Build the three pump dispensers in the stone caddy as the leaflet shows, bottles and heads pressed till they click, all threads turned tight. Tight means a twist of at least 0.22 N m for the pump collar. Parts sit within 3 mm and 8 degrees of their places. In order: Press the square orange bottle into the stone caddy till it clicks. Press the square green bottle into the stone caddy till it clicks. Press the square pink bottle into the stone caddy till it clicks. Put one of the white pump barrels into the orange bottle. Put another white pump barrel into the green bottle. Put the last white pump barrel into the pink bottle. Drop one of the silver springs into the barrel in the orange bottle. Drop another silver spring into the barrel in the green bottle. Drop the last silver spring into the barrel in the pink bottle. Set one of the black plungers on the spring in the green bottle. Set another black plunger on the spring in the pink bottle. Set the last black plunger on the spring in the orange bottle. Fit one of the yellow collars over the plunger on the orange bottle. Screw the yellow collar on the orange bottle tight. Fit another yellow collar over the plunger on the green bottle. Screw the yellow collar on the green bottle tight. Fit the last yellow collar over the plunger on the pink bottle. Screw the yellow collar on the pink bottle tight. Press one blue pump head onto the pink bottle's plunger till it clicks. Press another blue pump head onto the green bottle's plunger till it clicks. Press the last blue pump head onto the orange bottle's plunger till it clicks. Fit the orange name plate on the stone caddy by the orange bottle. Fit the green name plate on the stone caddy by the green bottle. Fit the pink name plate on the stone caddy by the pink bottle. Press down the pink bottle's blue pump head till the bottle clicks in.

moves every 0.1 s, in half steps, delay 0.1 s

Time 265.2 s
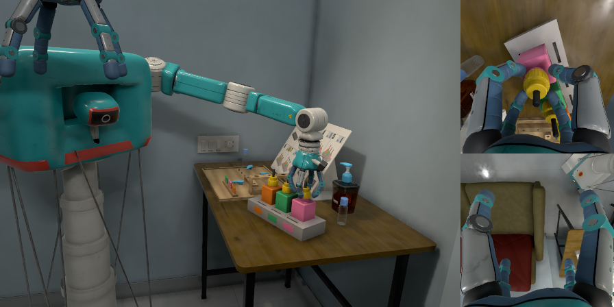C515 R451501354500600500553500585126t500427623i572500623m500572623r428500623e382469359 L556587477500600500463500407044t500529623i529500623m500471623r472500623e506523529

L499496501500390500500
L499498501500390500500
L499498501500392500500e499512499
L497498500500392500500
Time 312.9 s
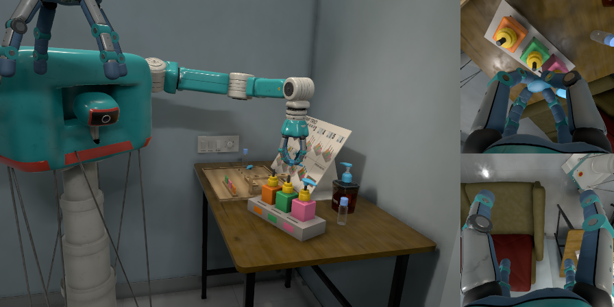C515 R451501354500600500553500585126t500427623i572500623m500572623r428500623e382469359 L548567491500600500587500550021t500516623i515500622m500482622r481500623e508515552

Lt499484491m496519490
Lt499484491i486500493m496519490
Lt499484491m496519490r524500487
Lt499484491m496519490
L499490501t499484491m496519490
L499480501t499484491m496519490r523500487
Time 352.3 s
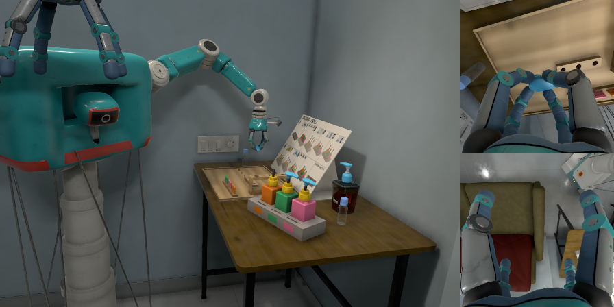C515 R451501354500600500553500585126t500427623i572500623m500572623r428500623e382469359 L530581592500600500577500436021t500518623i515500622m500484622r479500623e472486606

L505470395500456500500
L506470394500458500500
L506470397499458501500
L506470397499458501500
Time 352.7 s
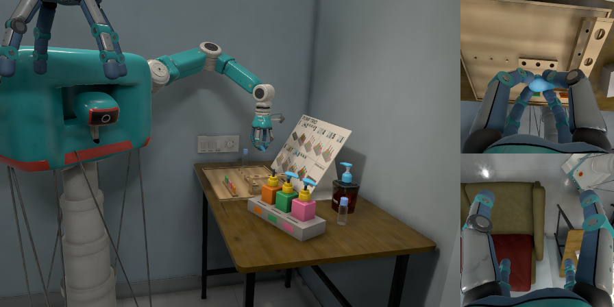C515 R451501354500600500553500585126t500427623i572500623m500572623r428500623e382469359 L532575568500600500593500464021t500518623i515500622m500484622r480500623e477491603

L506470397500458500500e542528471
L508468395500456500500
L508468395500456500500m501514493r516501492
L506470397500458500500m501514493r516501492
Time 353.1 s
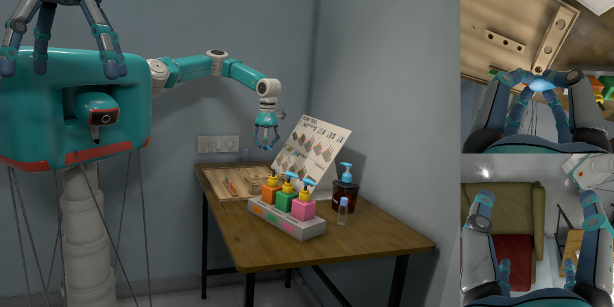C515 R451501354500600500553500585126t500427623i572500623m500572623r428500623e382469359 L534568545500600500600500495021t500518623i515500622m500484622r480500623e487497596

L508470395500458500500m501514493r516501492
L506470397499458501500m501514493r516501492
L506472397500458500500i489501495m501514494r516501493
L506486402500460500500i489501495m501514494r516501493
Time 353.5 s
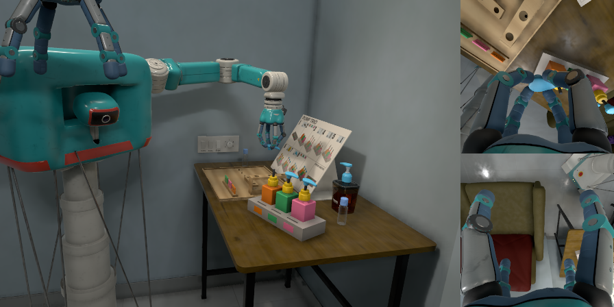C515 R451501354500600500553500585126t500427623i572500623m500572623r428500623e382469359 L535562521500600500596500527021t500518623i515500622m500484622r480500623e498503581

L506504411500464500500i489501494m501514493r516501492
L502522446500476500500i489501494m502514493r516501492
L500530480499486499500i489501494m502514493r516501492
L497522497i489501495m502514493r516501492
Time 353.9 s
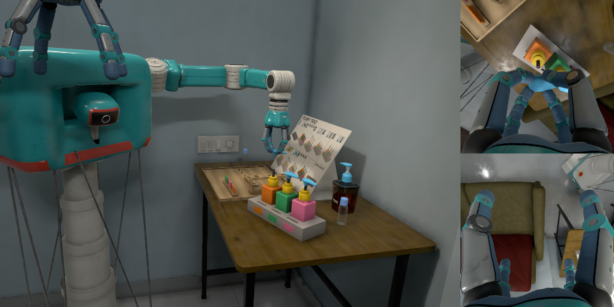C515 R451501354500600500553500585126t500427623i572500623m500572623r428500623e382469359 L536565506500600500588500548021t500518623i515500622m500484623r480500623e504508571

Li489501495m502514493r516501492
Li489501495m502514493r516501492
Li489501495m502514493r516501492
Li489501495m502514493r516501492
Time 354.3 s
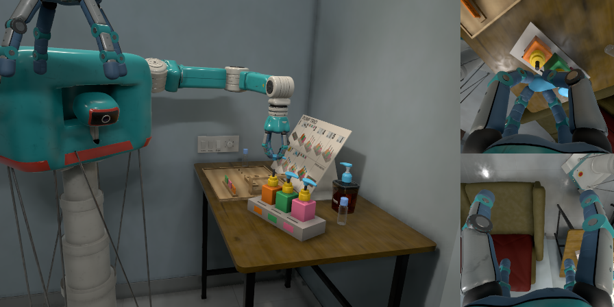C515 R451501354500600500553500585126t500427623i572500623m500572623r428500623e382469359 L536567505500600500587500549021t500518623i515500622m500484623r480500623e504509571

Li489501495m502514493r516501492
L499496501i489501495m502514493r516501492
Li489501495m502514493r516501492
Li489501495m502514493r516501492
L499496501i489501495m502514493r516501493
Li489501495m502514493r516501493
Li489501494m502514493r516501492
L499498501499500499500i489501495m502514493r516501492
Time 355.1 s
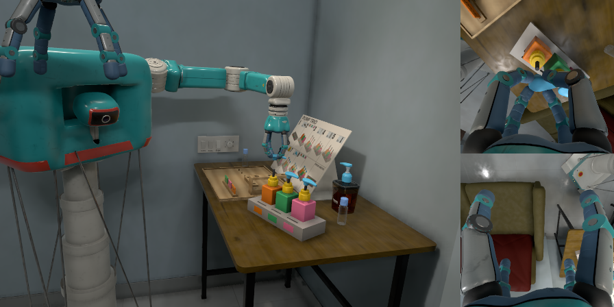C515 R451501354500600500553500585126t500427623i572500623m500572623r428500623e382469359 L536567505500600500587500549021t500518623i515500622m500484623r480500623e504509571

L499502501494498497500t500489495i489502495m502514493r516501492
L499504501493498499500i489502495m502514493r516502492
L497502500i489502495m502514493r516502493
L499508499i489502495m503514493r515502493
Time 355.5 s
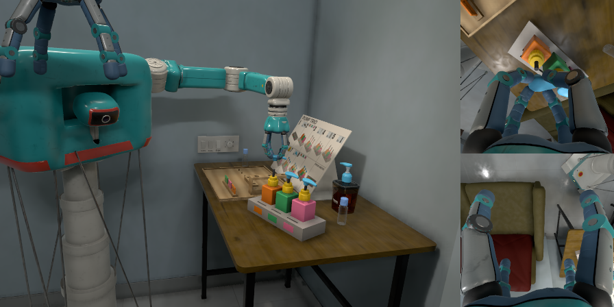C515 R451501354500600500553500585126t500427623i572500623m500572623r428500623e382469359 L536567506501600496587501550021t500518623i515500622m500484623r480500623e503509572

L499522499i489502495m503514493r515502493
L499530501i489502495m503514493r515502493
L499528501i489502495m503514493r515502493
L499518501i489502495m503514493r515502493
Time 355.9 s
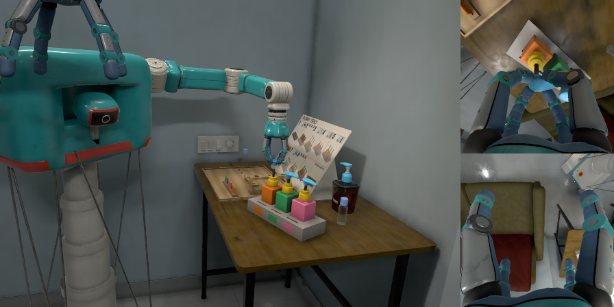C515 R451501354500600500553500585126t500427623i572500623m500572623r428500623e382469359 L536573505501600496587501550021t500518623i515500622m500484623r480500623e503512572

L499510501i489502495m503514493r515502493
L499506501499504499500i489502495m503514493r515502493
L499506501500512500500i489502495m503514493r515502493
L499506501500512500500t501488494i487502493m503516491r518502491
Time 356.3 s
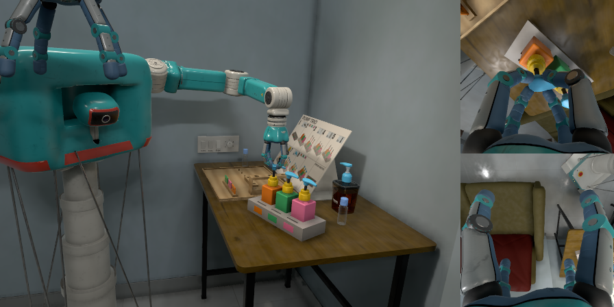C515 R451501354500600500553500585126t500427623i572500623m500572623r428500623e382469359 L536575505501600496588501547021t500518623i515500622m500484623r480500623e503513572

L499504501500506500500t501486493i485502492m503518490r520502489
Lt501485492i483502491m503519489r522502488
Li484502491m503519489r522502488
Li484502492m503519490r521502489
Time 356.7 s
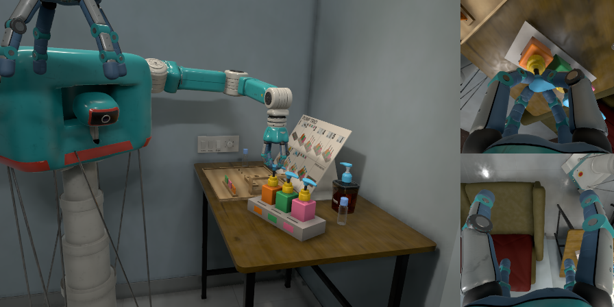C515 R451501354500600500553500585126t500427623i572500623m500572623r428500623e382469359 L536575505501600496590501544020t500518623i515500622m500484622r480500623e503513572

L499506501500502500500i484502492m503519490r521502489
L499510501500508500500i484502492m503519490r521502489
L499514501501514501500i484502492m503519490r521502489
L499516501501520501500i484502492m503519490r521502489
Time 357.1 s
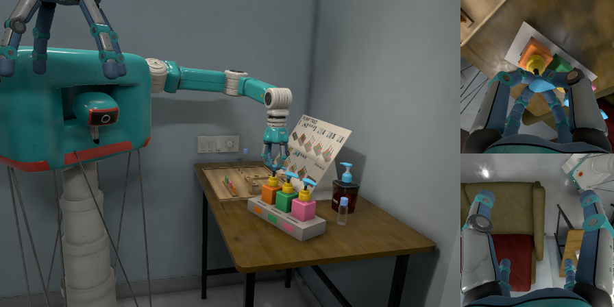C515 R451501354500600500553500585126t500427623i572500623m500572623r428500623e382469359 L537576505501600496592500539020t500518622i514500622m500484622r480500623e503513572

L499518501501526501500i484502492m503519490r521502489
L499520501501534501500i484502492m503519490r521502489
L497520503501534501500i484502492m503519490r521502489
L497520503501528501500i484502492m503519490r521502488
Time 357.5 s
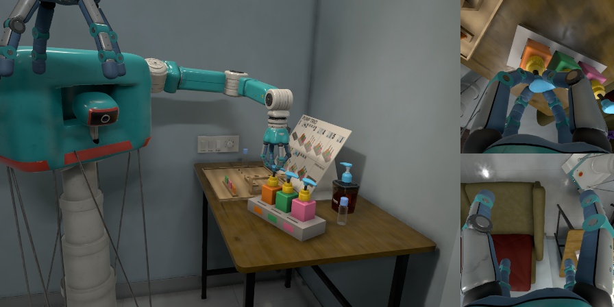C515 R450501354500600500553500585126t500427623i572500623m500572623r428500623e382469359 L537576505501600496599500517020t500518622i514500622m500484622r480500623e503514571

L497520503501524501500t500486493i482500490m500520489r521500489
L499516501500524500500
L499514501499524501500
L499516501500524503500
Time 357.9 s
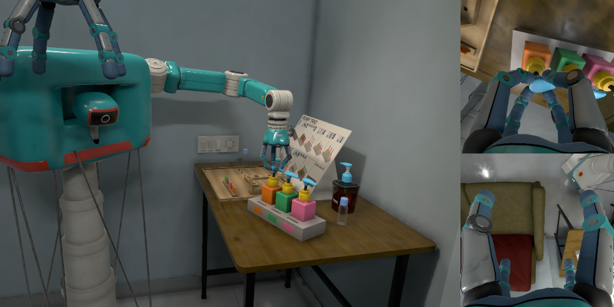C515 R450501354500600500553500585126t500427623i572500623m500572623r428500623e382469359 L537577505500600495600500499020t500518622i514500621m500485622r480500622e503514571

L499516501501524501500
L499516501501524501500
L499516501501518501500
hold
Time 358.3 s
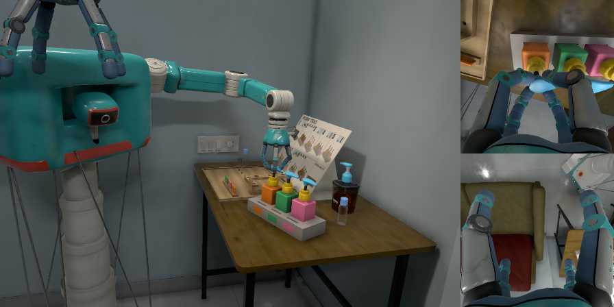C515 R450501354500600500553500585126t500427623i572500623m500572623r428500623e382469359 L537577505499600496599500483020t500518622i514500621m500485622r480500622e503514571

hold
hold
hold
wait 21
L499518501501486501500
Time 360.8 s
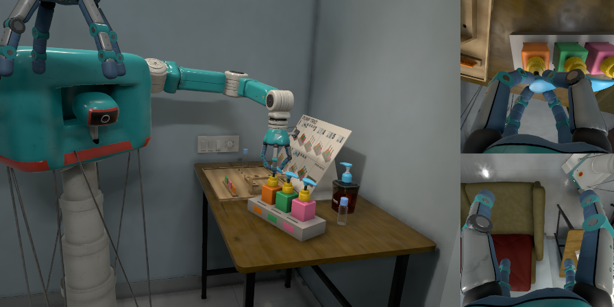C515 R450501354500600500553500585126t500427623i572500623m500572623r428500623e382469359 L536577505499600496598500483020t500518622i514500621m500485622r480500622e503514571

L499518501501474501500
L499518501501470501500
L500518503501470501500
L500520503501480501500
